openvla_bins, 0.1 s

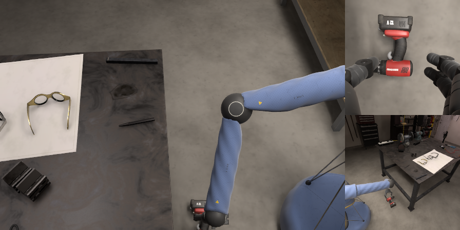R 187 511 1623, 1 32 95, 100 3 -2, 89, tips 0 -56 177, 15 55 178, -15 55 178. Camera 1822, 1 -59 -81

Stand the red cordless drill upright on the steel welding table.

128 130 130 128 128 128 150 128 128 128 128 128 128 128 128 128
